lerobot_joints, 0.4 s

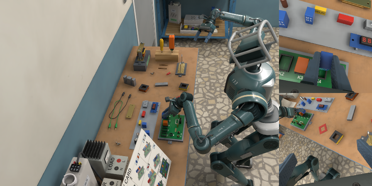R joints 56 116 -37 109 -26 74 -31, 331 -383 302, 42 67 -61, 62 -71 -34, 110. L joints 64 38 -66 118 -145 91 68, 524 137 75, 66 0 -75, 1 -100 1, 20. Torso joints 251. Base. Camera 301 1310 1357, 22 -71 -67, -97 -20 -11
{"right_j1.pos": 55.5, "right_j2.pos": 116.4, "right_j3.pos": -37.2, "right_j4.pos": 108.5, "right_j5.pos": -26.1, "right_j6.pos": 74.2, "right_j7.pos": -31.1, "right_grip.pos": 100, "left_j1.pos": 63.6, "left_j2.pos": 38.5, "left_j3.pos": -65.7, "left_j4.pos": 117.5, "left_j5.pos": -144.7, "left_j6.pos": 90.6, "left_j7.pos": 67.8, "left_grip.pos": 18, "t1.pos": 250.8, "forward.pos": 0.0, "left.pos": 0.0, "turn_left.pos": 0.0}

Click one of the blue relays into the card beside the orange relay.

{"right_j1.pos": 55.5, "right_j2.pos": 116.4, "right_j3.pos": -37.2, "right_j4.pos": 108.6, "right_j5.pos": -26.1, "right_j6.pos": 74.1, "right_j7.pos": -31.1, "right_grip.pos": 100, "left_j1.pos": 61.8, "left_j2.pos": 39.7, "left_j3.pos": -66.4, "left_j4.pos": 120.0, "left_j5.pos": -145.5, "left_j6.pos": 90.0, "left_j7.pos": 68.2, "left_grip.pos": 0, "t1.pos": 250.8, "forward.pos": 0.2, "left.pos": 0.0, "turn_left.pos": 0.0}
